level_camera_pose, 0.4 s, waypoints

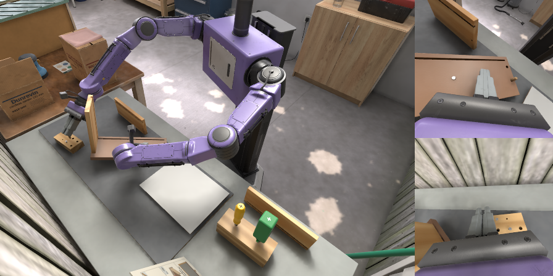R -549 752 699, -43 56 -71, -86 0 52, 6. L -233 801 677, 9 63 77, 99 1 -12, 0. Base. Camera 1624, 3 74 67, 100 -4 0
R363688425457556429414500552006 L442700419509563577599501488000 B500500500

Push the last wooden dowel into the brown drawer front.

R373665437462556426410497544000 L442702419510565576599500487000
